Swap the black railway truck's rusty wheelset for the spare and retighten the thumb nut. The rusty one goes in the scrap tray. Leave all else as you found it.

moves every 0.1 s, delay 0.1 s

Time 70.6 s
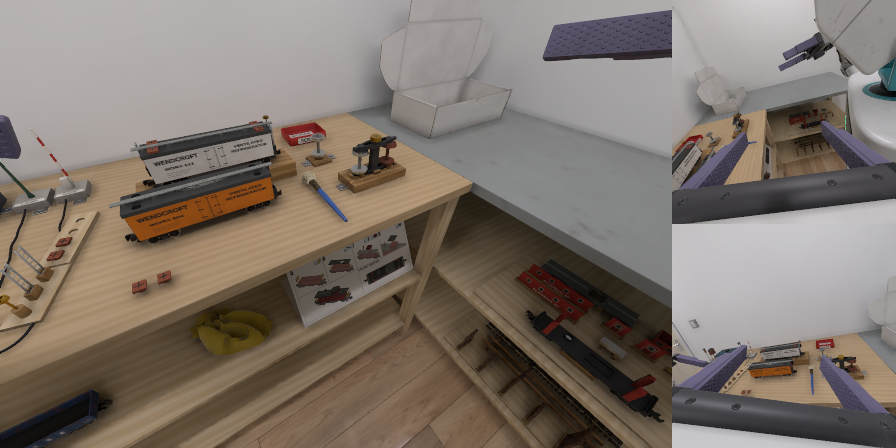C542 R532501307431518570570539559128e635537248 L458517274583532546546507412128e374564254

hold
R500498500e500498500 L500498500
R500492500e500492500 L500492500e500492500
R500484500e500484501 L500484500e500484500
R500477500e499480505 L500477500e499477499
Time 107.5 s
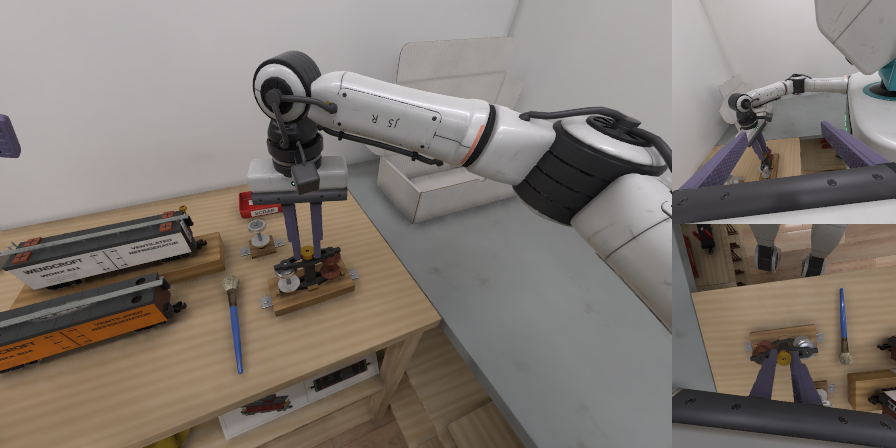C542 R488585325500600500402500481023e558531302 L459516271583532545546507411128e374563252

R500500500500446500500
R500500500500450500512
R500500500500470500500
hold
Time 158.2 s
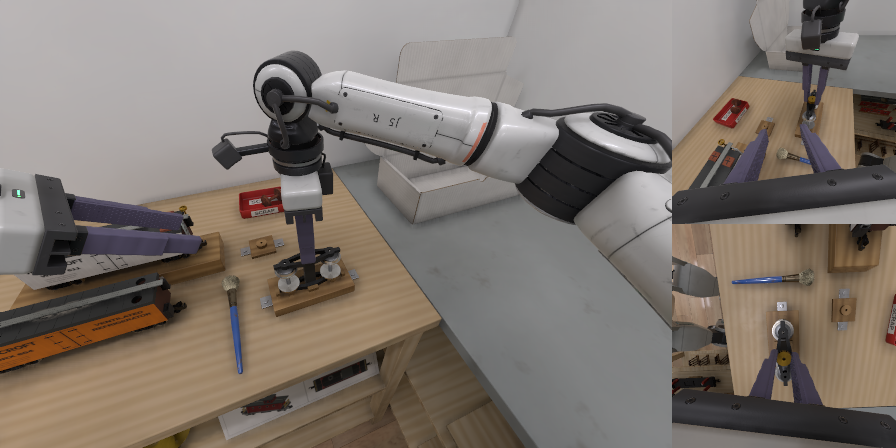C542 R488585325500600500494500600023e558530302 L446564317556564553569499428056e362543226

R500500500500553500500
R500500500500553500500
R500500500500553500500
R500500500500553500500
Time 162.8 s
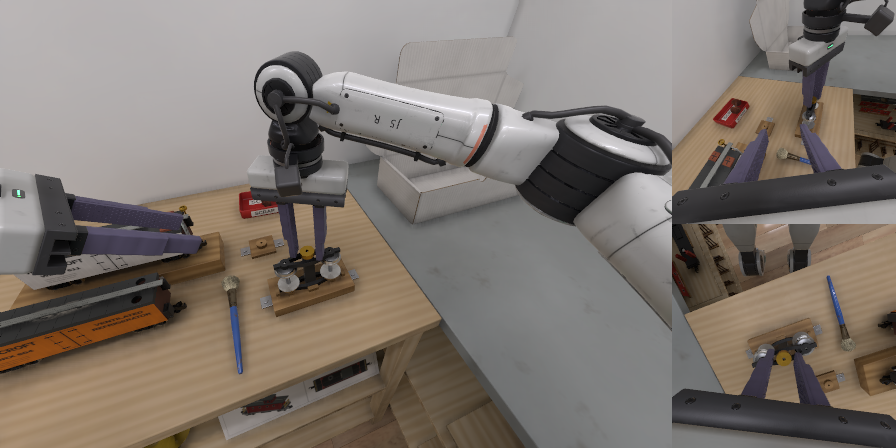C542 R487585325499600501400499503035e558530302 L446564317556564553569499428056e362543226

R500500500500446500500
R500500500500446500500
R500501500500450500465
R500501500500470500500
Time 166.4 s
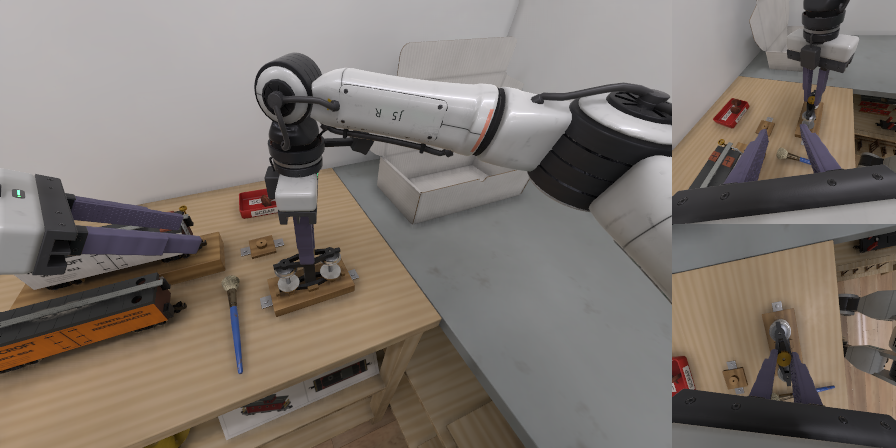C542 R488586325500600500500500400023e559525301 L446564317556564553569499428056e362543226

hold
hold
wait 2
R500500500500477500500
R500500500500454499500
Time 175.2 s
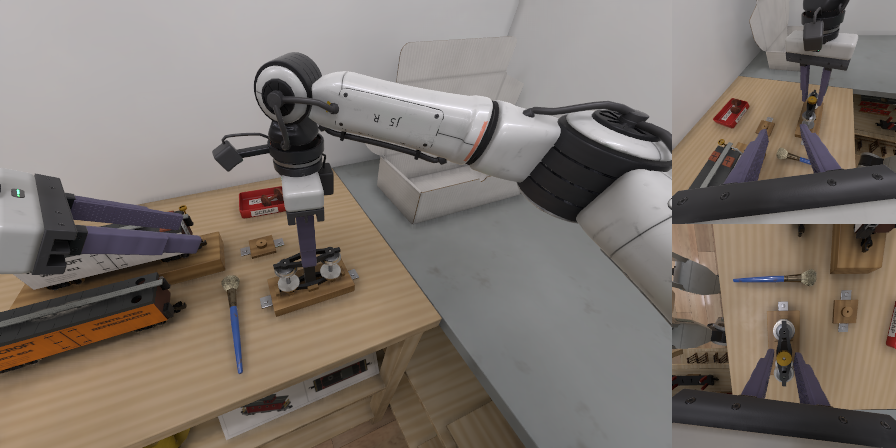C542 R488586325500600500471500596035e558529302 L446564317556564553569499428056e362543226

R500500500500446500500
R500500500500446500500
R500500501500446500500
R500500501501446500500
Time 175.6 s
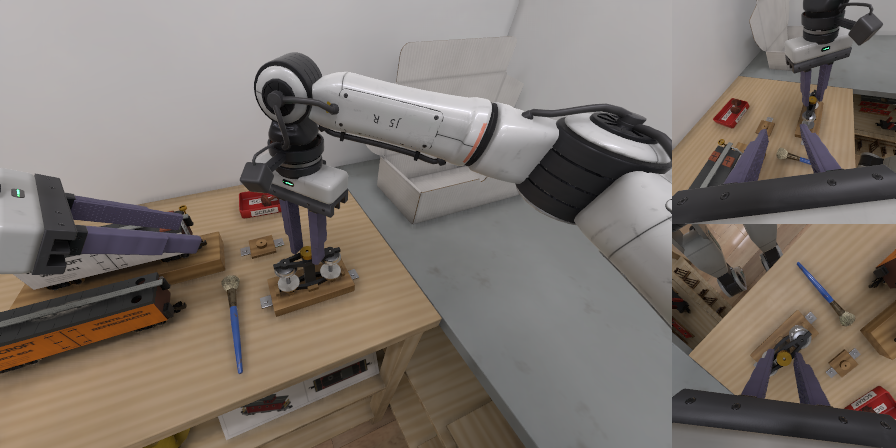C542 R488586325500600500410500543035e558530302 L446564317556564553569499428056e362543226

R500500500501446500500
R500500500500446500500
R500500500500446500500
R500500499500446500500
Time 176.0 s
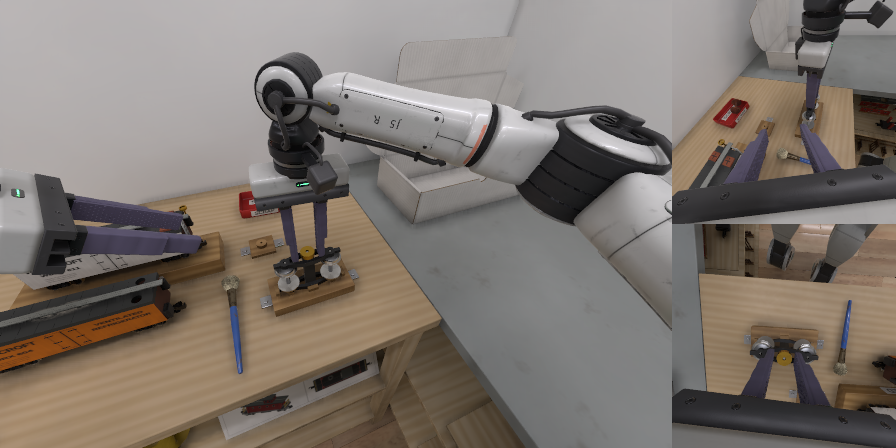C542 R488586325500600500407500463035e558530302 L446564317556564553569499428056e362543226

R500500500500450499465
R500500500500470499500
R500500500500495500500
R500500500500523500500
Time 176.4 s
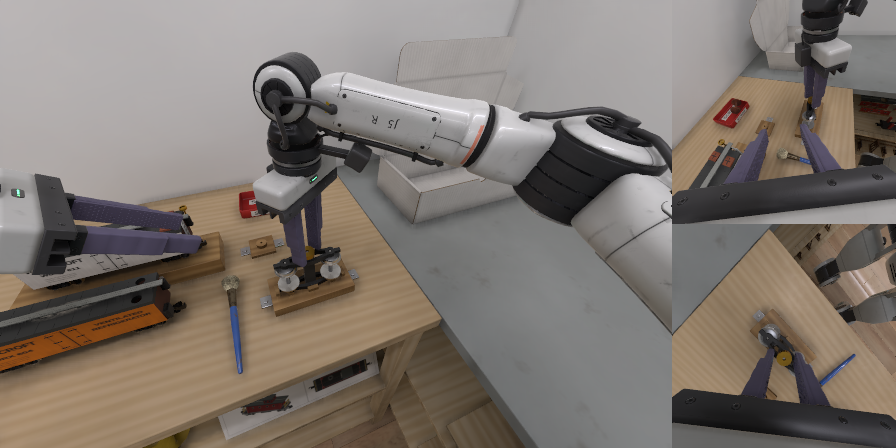C542 R487586325500600500451500413035e558530302 L446564317556564553569499428056e362543226

R500500500500544500500
R500500500500552500500
R500500500500554500500
R500500500500554500500
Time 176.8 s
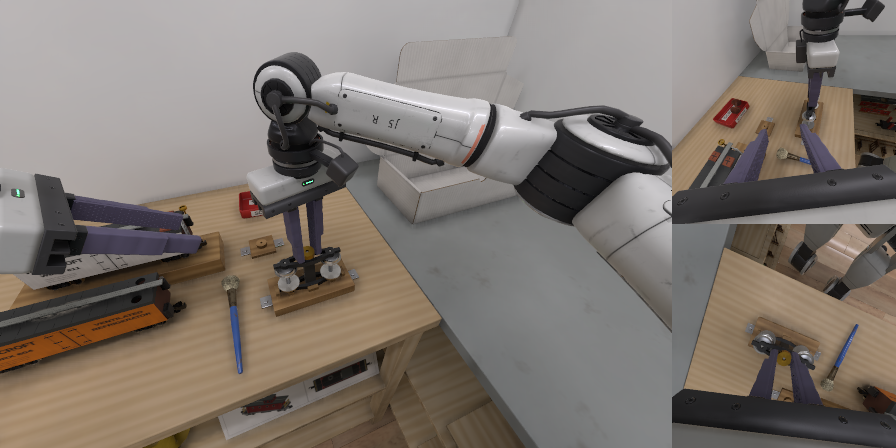C542 R488586325500600500413500451023e558530302 L446564317556564553569499428056e362543226

R500500500500554500500
R500500500500554500500
R500500500500554500500
R500500500500554500500
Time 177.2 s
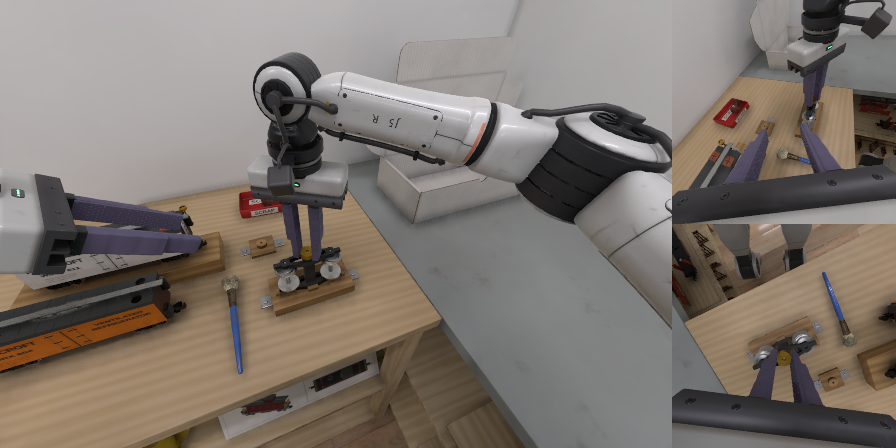C542 R488586325500600500405500531023e558530302 L446564317556564553569499428056e362543226

R500500500500554500500
R500500500500554500500
R500500500500554500500
R500500500500554500500
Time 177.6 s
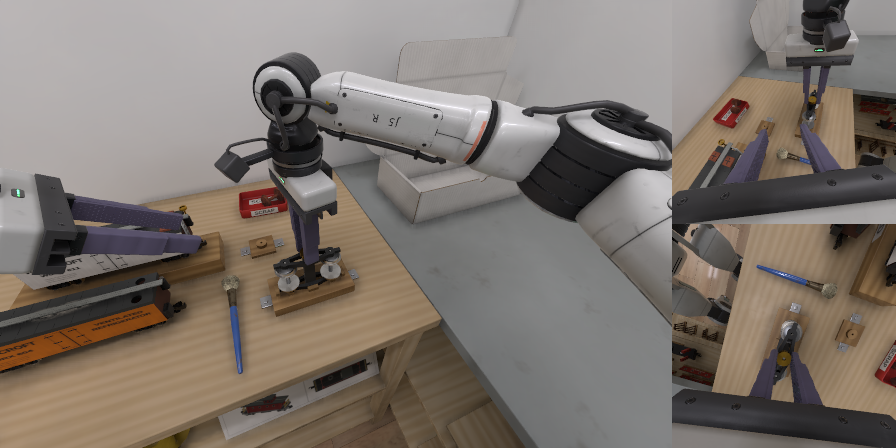C542 R488586325500600500459500591023e558529301 L446564317556564553569499428056e362543226

R500500500500554500500
R500500500500554500500
R500500500500554500500e501503500
R500500500500554500500
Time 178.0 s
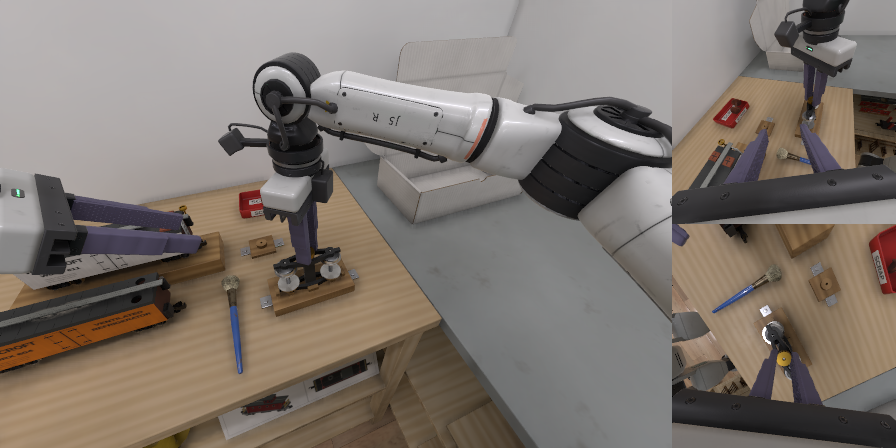C542 R488586325500600500539500592023e558528301 L446564317556564553569499428056e362543226

R500500500500554500500
R500500500500554500500
R500500500500554500500
R500500500500554500500
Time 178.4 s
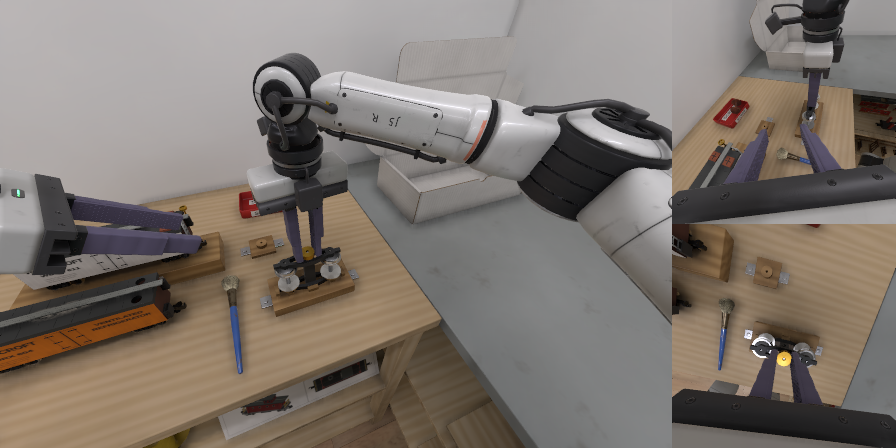C542 R488586325500600500594500534023e558529301 L446564317556564553569499428056e362543226

R500500500500554500500
R500500500500554500500
R500500500500554500500
R500500500500554500500
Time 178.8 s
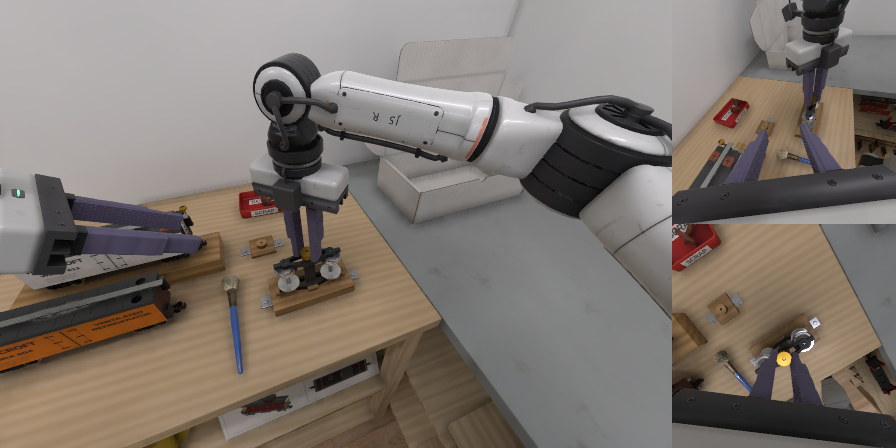C542 R488586325500600500589500454023e558528301 L446564317556564553569499428056e362543226

R500500500500554500500
R500500500500554500500
R500500500500550500512
R500500500500530500500
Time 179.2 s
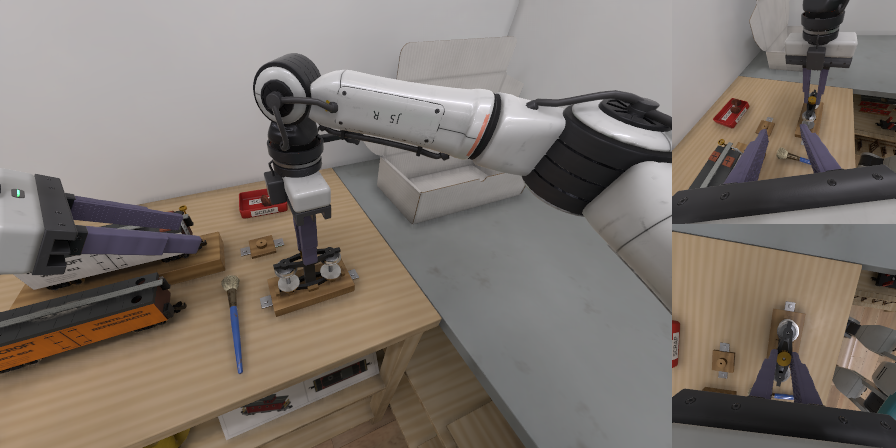C542 R488586325500600500526500403023e558527301 L446564317556564553569499428056e362543226

hold
hold
hold
hold
hold
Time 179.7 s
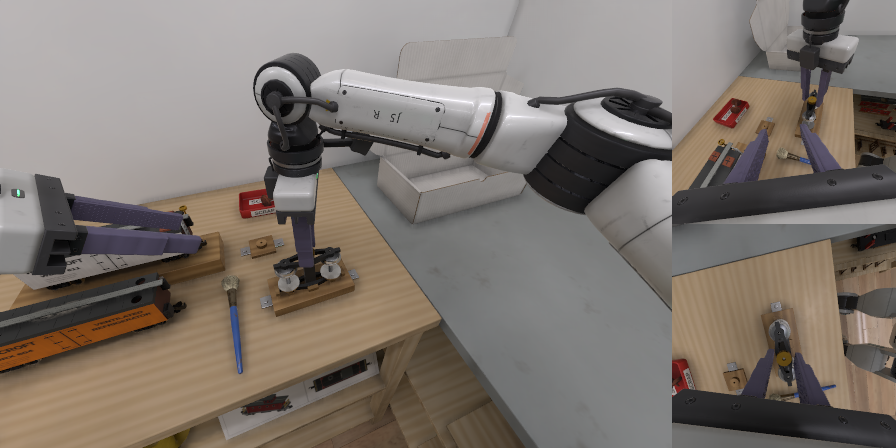C542 R488586325500600500500500400035e558526301 L446564317556564553569499428056e362543226

R500500500500478500500
R500500500500457500500
R500500500500450500500
R500500500500449500500
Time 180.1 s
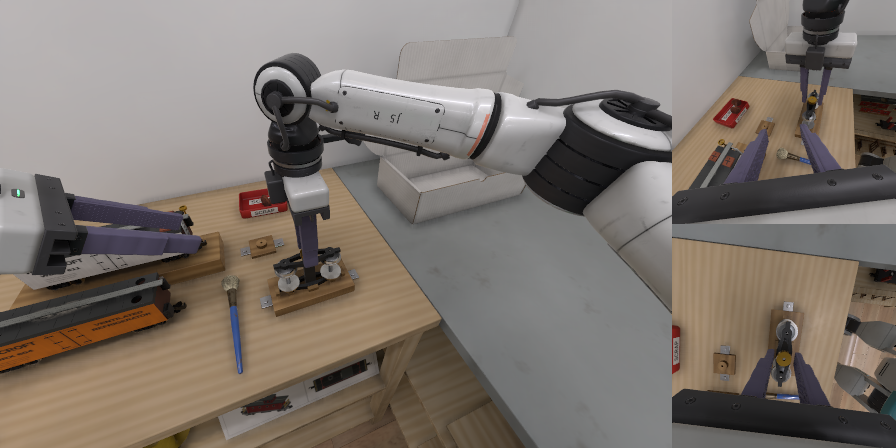C542 R488586325500600500541500409035e558527301 L446564317556564553569499428056e362543226

R500500500500449500500
R500500500500449500500
R500500500500449500500
R500500500500449500500
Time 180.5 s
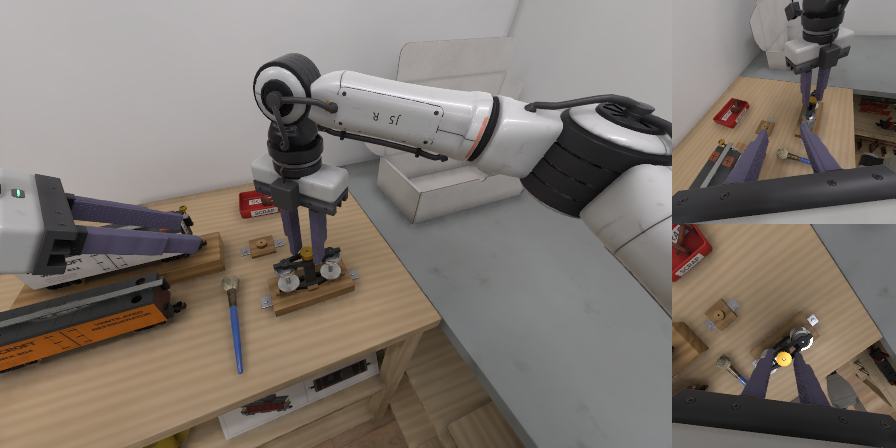C542 R488586325500600500593500464035e558528301 L446564317556564553569499428056e362543226

R500500500500449500500
R500500501500449501500
R500500501500449501500
R500500500501449500500
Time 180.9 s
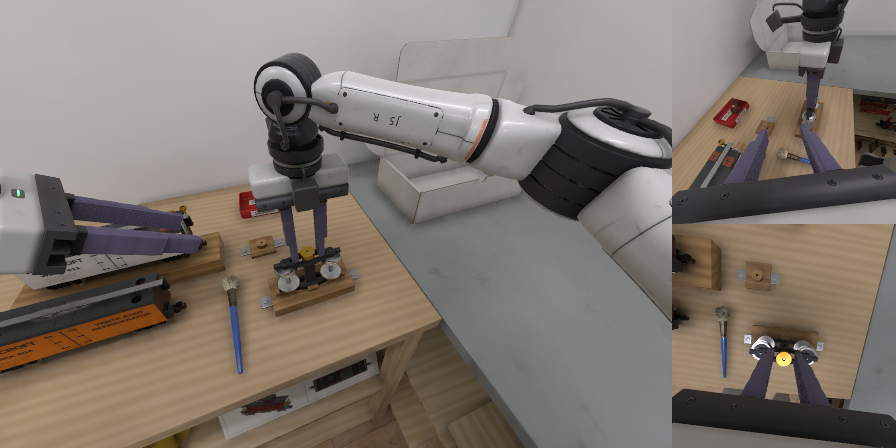C542 R488586325500600500592500540035e558529301 L446564317556564553569499428056e362543226

R500500499501449500500
R500500499500449500500
R500501500500449500500
R499500500500449500500
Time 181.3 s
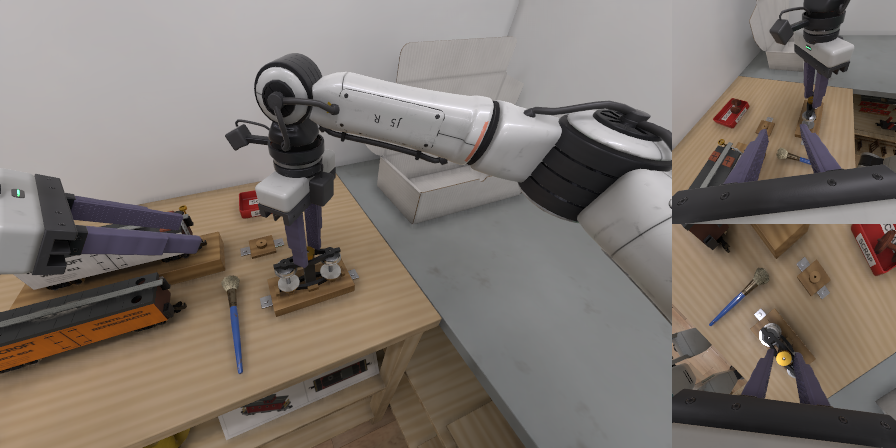C542 R488586325500600500537500593035e559529302 L446564317556564553569499428056e362543226

R500500500500449500500
R500500500500449500500
R500500501500449500500
R500500500500449500500
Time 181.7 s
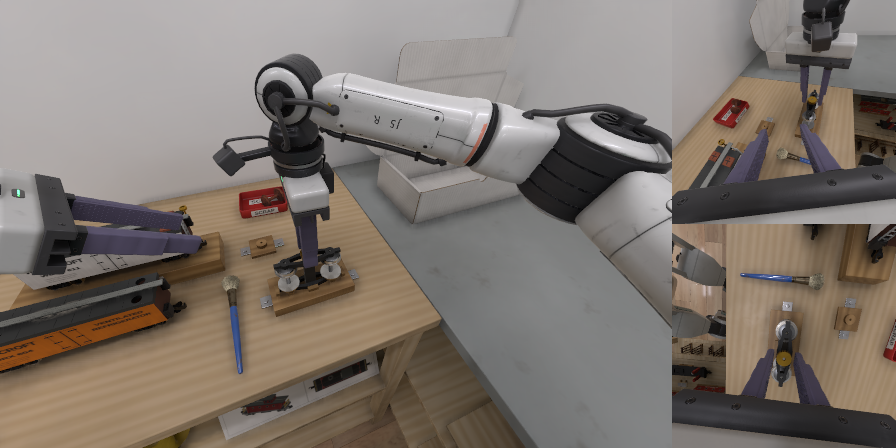C542 R488586325500600500460500592035e558530302 L446564317556564553569499428056e362543226

R500500500500449500500
R500500500501449500500
R500500500501449500500
R500500500500450500500
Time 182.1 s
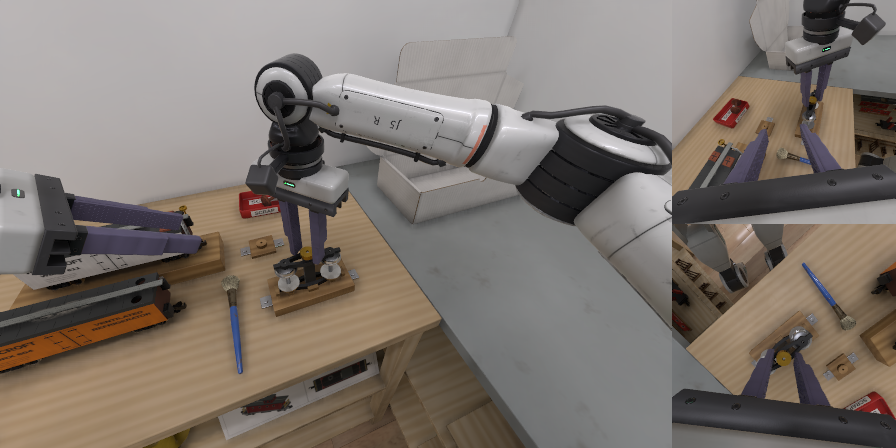C542 R488586325499600501407499537035e558530302 L446564317556564553569499428056e362543226

R500500500500450499500
R500500500500449499500
R500500500500449500500
R500500500500453500465
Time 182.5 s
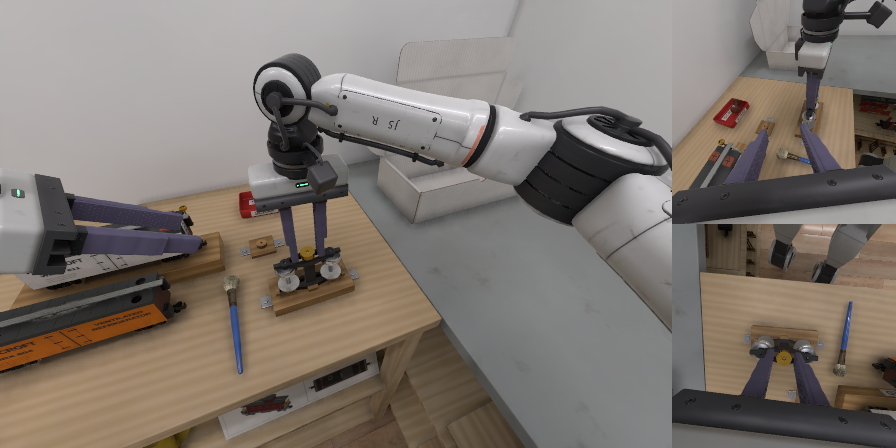C542 R488586325500600500408500462035e558530302 L446564317556564553569499428056e362543226

R501500500500471500500
R500500500500495500500
R500500500500523500500
R500500500500543500500
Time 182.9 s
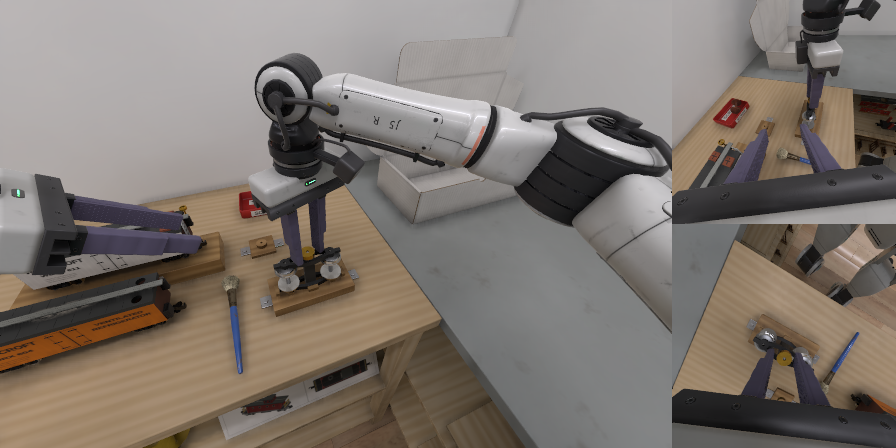C542 R488586325500600500422500438025e558531302 L446564317556564553569499428056e362543226

R500500500500551500500
R500500500500553500500
R500500500500553500500
R500500500500553500500
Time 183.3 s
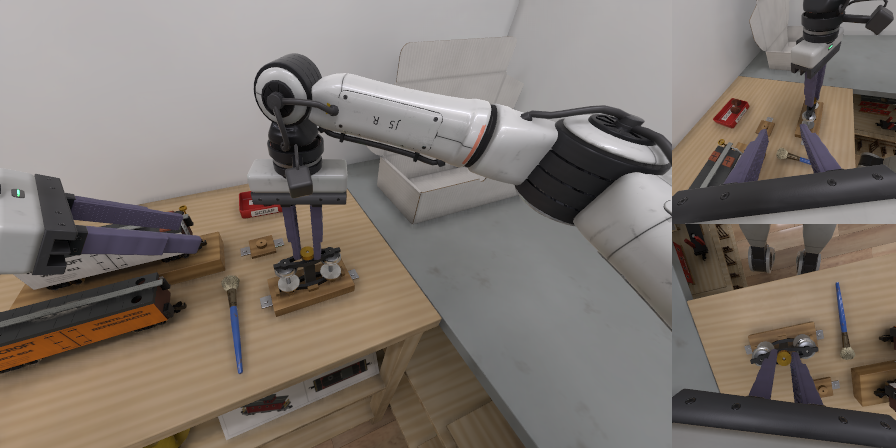C542 R488586325500600501401500510023e558530302 L446564317556564553569499428056e362543226

R500500500500553500500
R500500500500552500500
R500500500500552501500
R500500500500553501500
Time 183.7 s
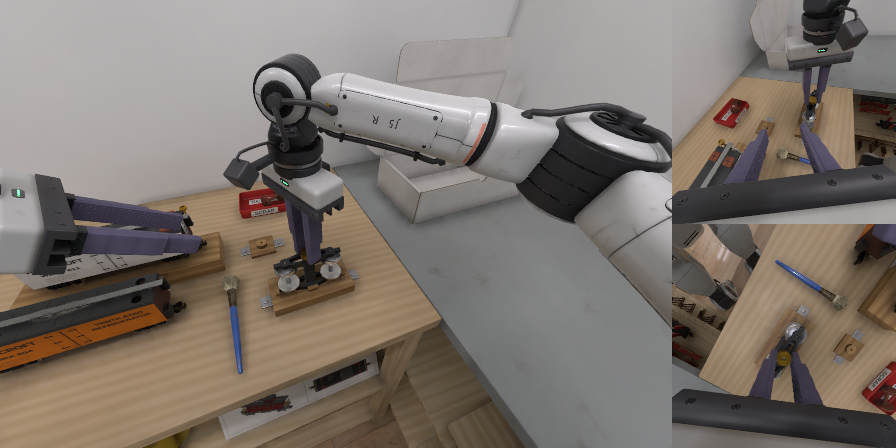C542 R488586325500600501438500579023e558530302 L446564317556564553569499428056e362543226

R500500500500553500500
R500500500500553500500
R500500500500553500500
R500500500500553501500
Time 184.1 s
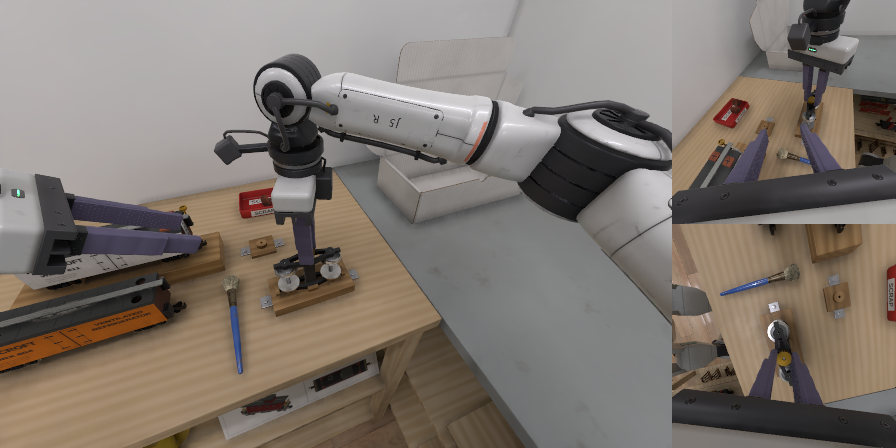C542 R488586325500600501515499599023e558529302 L446564317556564553569499428056e362543226

R500500500500553501500
R500500500500552500500
R500500500499552500500
R500500500500553500500
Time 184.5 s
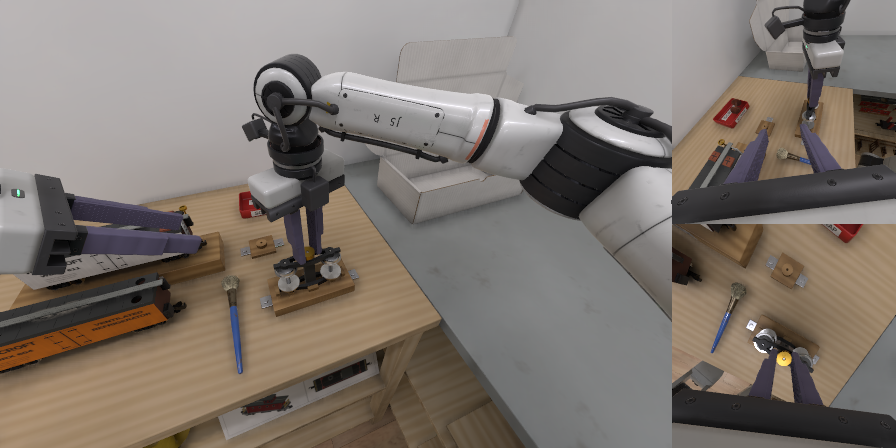C542 R488586325500600500581500558023e558528301 L446564317556564553569499428056e362543226

R500500500500553500500
R500500501500553500500
R500500501500554500500
R500500500500553500500e501502500
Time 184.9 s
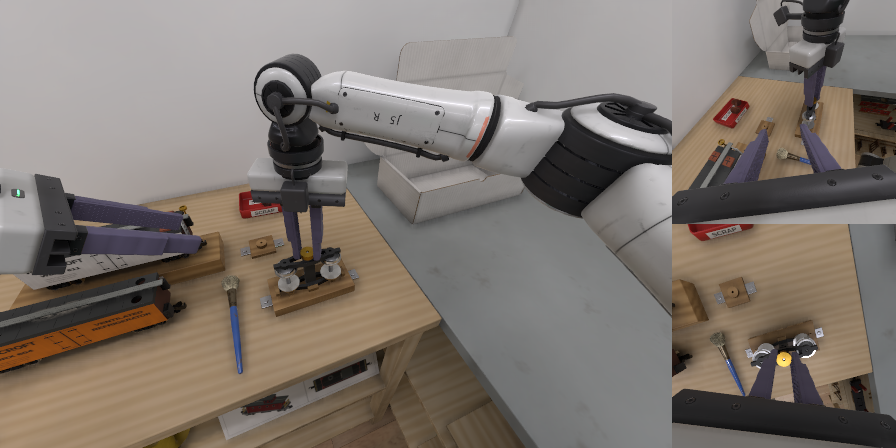C542 R488586325500600500598500482023e558527301 L446564317556564553569499428056e362543226

R500500500500554500500
R499500500500551500500
R499500500500531500500
R500500500500511500500
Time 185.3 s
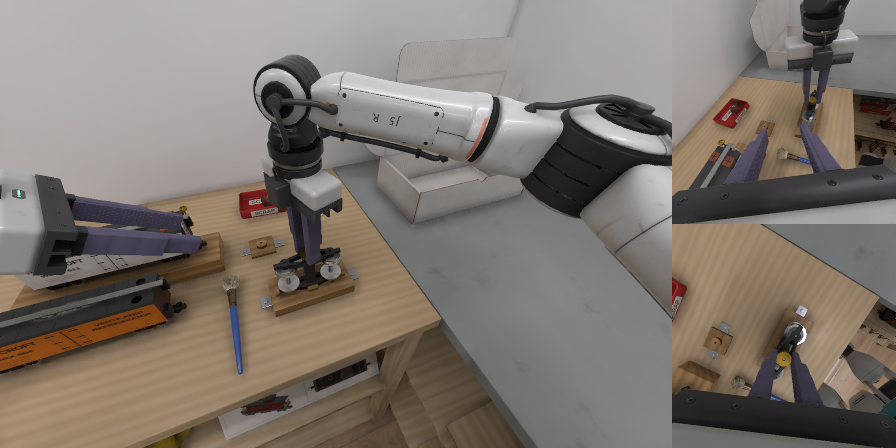C542 R488586325500600500560500420023e558528301 L446564317556564553569499428056e362543226

hold
hold
R500500500500518500500
R500500500500536500500
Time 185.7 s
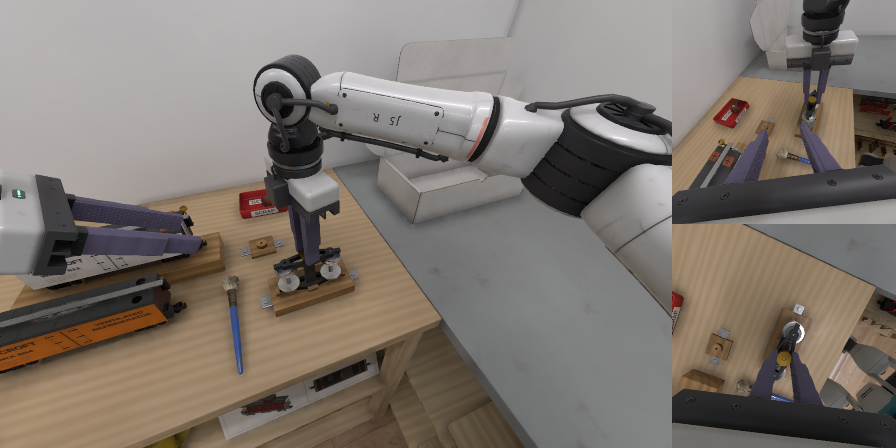C542 R488586325500600500554500416023e558528301 L446564317556564553569499428056e362543226

R500500500500543500500
R500500500500541501500
R500500500500526501500
hold
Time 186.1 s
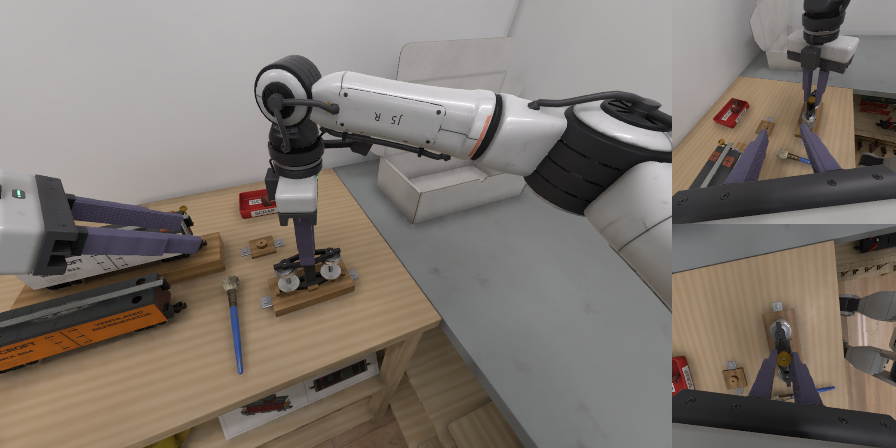C542 R488586325500600501498501400023e559527301 L446564317556564553569499428056e362542226

hold
hold
hold
R499500500500500500532
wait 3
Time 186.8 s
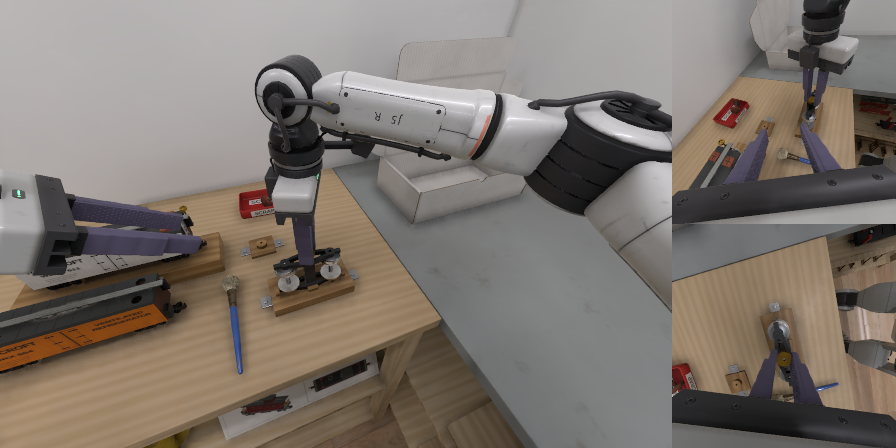C542 R488586325500600500495500400023e559527301 L446564317556564553569499428056e362542226

hold
hold
hold
hold
R501498500
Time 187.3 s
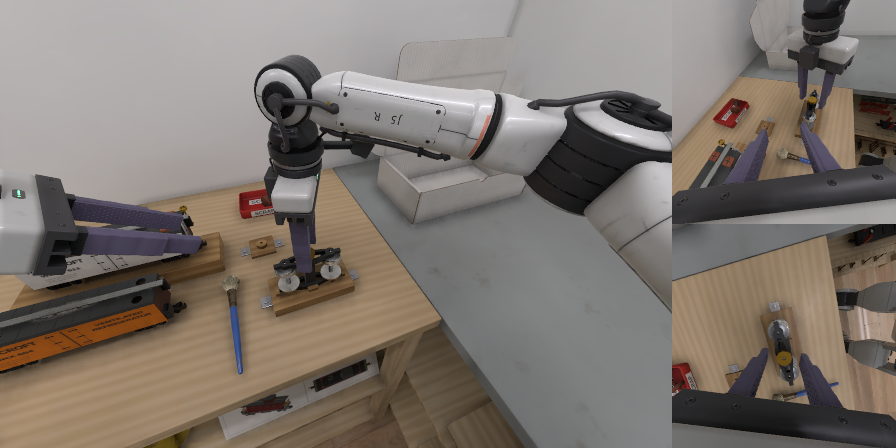C542 R487586325500600500495500400055e559527301 L446564317556564553569499428056e362543226

R501493500
R501487501501500500500
R502483503503499501500
R504481505505498503500
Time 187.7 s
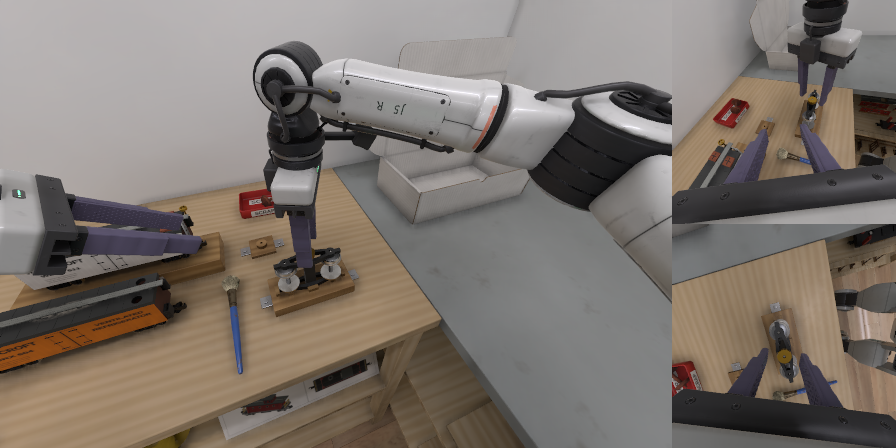C542 R488582325499600502495502400055e559525301 L446564317556564553569499428056e362543226

R507481508508496504500
R509484511512495506500
R511487513514495508500
R512489514515494508500
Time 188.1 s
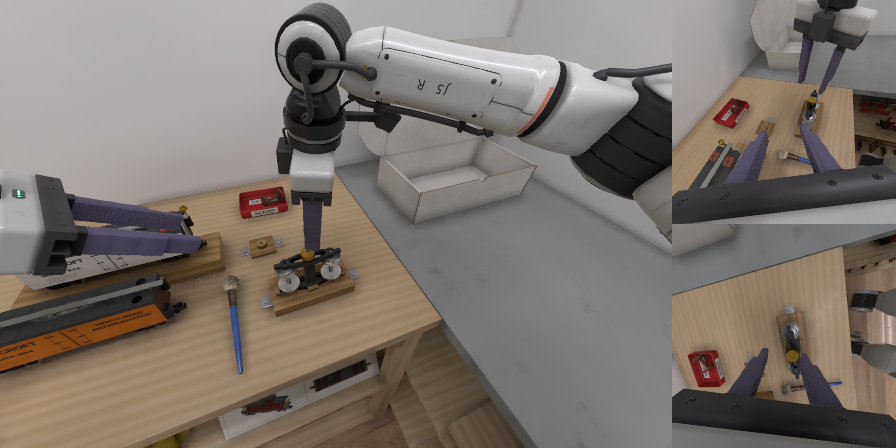C542 R491574329491598516501517401055e567522300 L446564317556564553569499428056e362542226

R512489514515494507500
R511489513515494508500
R511489513515494508500
R512489513515494508500
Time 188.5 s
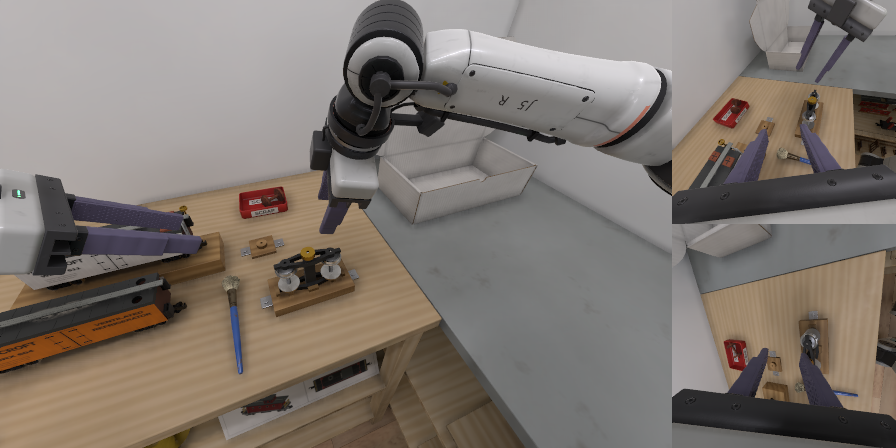C542 R496570335477590537506540408055e583522297 L446564317556564553569499428056e362542226

R512488513515494508500
R511488512514494507500
R510490510512495506500
R507492508510496505500
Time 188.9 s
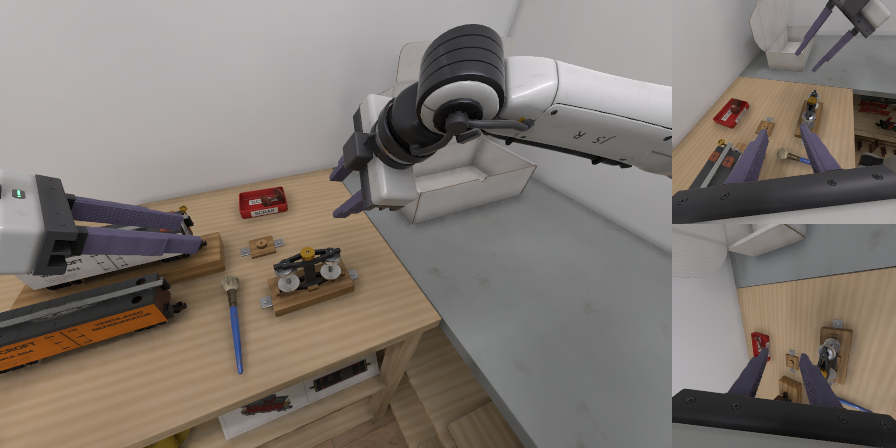C542 R501564341463576553509560420055e597526291 L446564317556564553569499428056e362542226

R504495505507497504500
R503497503
hold
R500500501500500500500
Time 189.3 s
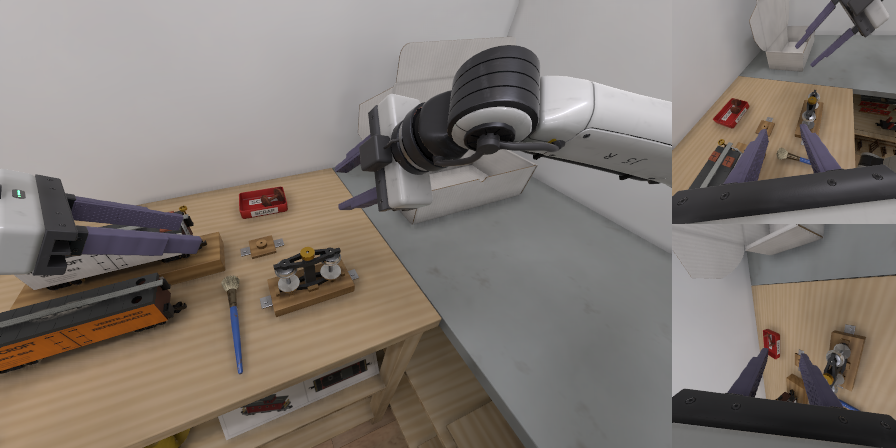C542 R503562343458570558508567426055e604529288 L446564317556564553569499428056e362542226

hold
hold
hold
hold
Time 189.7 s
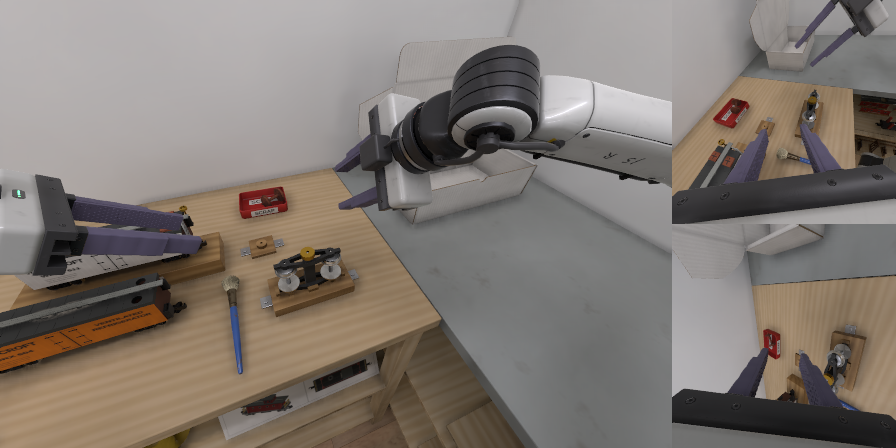C542 R503562343458570558508567426055e604529288 L446564317556564553569499428056e362542226

hold
hold
hold
hold
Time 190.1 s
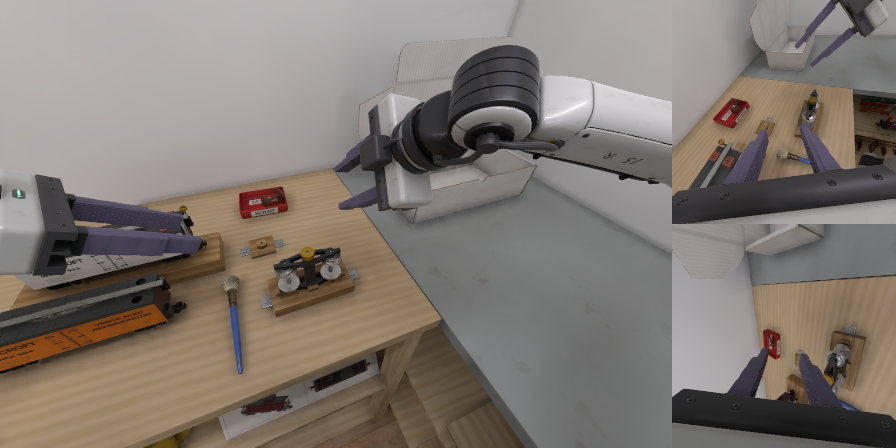C542 R503562343458570558508567426055e604529288 L446564317556564553569499428056e362543226

done
